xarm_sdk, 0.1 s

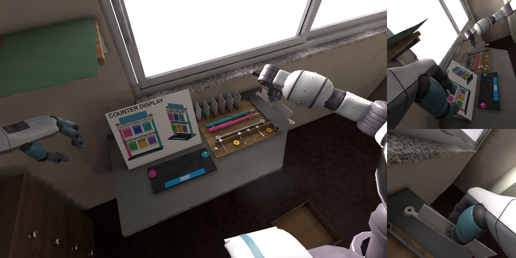R 874 -306 97, 1 -5 -100, 34 -94 5, 0, tips 22 48 152, 29 66 154, 5 65 154. L 509 583 420, 15 -16 -98, -68 70 -21, 24, tips 22 -35 154, 30 -80 155, 6 -80 154. Base. Camera 132 279 865, 63 -9 -77, -21 -98 -5
right.set_servo_cartesian([873.6, -306.3, 97.4, 177.1, 0.3, 19.9])
right.set_gripper_position(0)
right.move_thumb(21.8, 47.9, 152.2)
right.move_index(29.1, 65.7, 153.8)
right.move_middle(5.5, 64.9, 153.9)
left.set_servo_cartesian([508.5, 582.7, 419.8, -167.7, -0.1, -136.1])
left.set_gripper_position(171)
left.move_thumb(21.6, -35.4, 153.8)
left.move_index(29.8, -79.7, 154.7)
left.move_middle(5.8, -79.9, 154.4)
base.move(0.0, 0.0, 0.0)

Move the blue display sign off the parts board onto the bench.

right.set_servo_cartesian([898.8, -315.4, 85.4, 176.4, 0.5, 10.4])
right.move_thumb(23.8, 67.7, 144.3)
right.move_index(28.9, 51.8, 147.9)
right.move_middle(6.6, 58.0, 150.8)
left.set_servo_cartesian([508.5, 582.9, 419.7, -167.6, -0.1, -136.1])
left.set_gripper_position(173)
left.move_thumb(21.7, -35.5, 153.8)
left.move_index(29.8, -79.9, 154.8)
left.move_middle(5.8, -80.1, 154.5)
base.move(0.0, 0.1, 0.0)
